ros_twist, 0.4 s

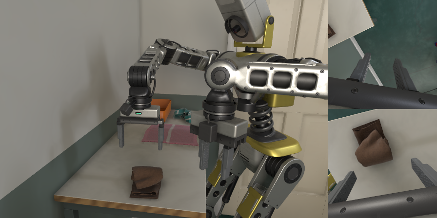R 479 93 926, 0 0 -100, 90 -44 0, 110. L 373 346 962, 0 0 -100, -42 91 0, 45. Base. Camera 634 764 1227, -31 -91 -26, -95 32 2

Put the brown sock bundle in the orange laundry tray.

right_twist: {linear: {x: 0.001, y: -0.003, z: 0.000}, angular: {x: 0.00, y: 0.00, z: 0.00}}
right_gripper: {position: 0.110}
left_twist: {linear: {x: 0.001, y: -0.001, z: 0.000}, angular: {x: 0.00, y: 0.00, z: 0.00}}
left_gripper: {position: 0.045}
cmd_vel: {linear: {x: 0.000, y: 0.000}, angular: {z: 0.168}}
